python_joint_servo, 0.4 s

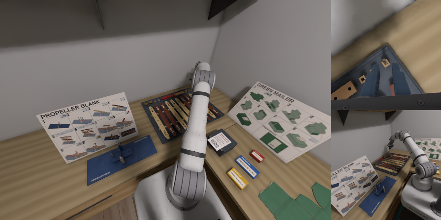R joints 38 55 54 8 42 -15, 718 -488 109, 44 -22 -87, -46 -89 0, 20. Torso joints 427. Base. Camera -2 117 660, 64 -28 -71, -40 -92 0
arm.servo_j([0.663, 0.966, 0.950, 0.138, 0.725, -0.260])
arm.gripper.move(0.020)
torso.move(0.427)
base.move(0.000, 0.000, 0.000)

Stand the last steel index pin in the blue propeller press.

arm.servo_j([0.658, 1.013, 0.901, 0.138, 0.717, -0.255])
